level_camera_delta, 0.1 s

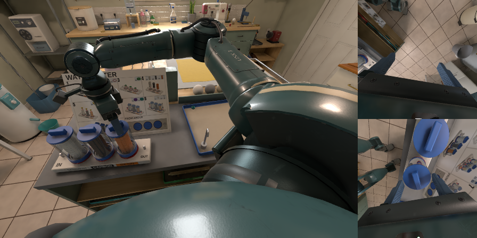R -212 328 299, -1 100 0, -61 0 79, 73. L -509 196 -164, 0 100 0, -71 0 -71, 110. Base. Head -45 46. Camera 1403, 0 72 70, 100 0 0

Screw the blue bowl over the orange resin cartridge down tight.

R500500500500500500512 L500500500 E500500
